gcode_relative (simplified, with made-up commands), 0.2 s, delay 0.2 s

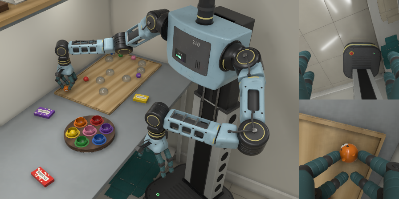R 363 -627 42, 0 0 -100, 58 -82 0, 23, tips 18 -19 131, 19 20 131, -19 9 128, -19 -9 128. L 411 150 135, 0 0 -100, 0 -100 0, 112, tips 19 66 131, 19 -66 131, -19 -66 131, -19 66 131. Base. Camera 986 787 1051, -52 -61 -59, -77 64 2

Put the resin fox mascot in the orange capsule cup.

T1 G91 G1 X5.8 Y18.8 Z3.7 A0.0 B0.4 C3.2 S7.9
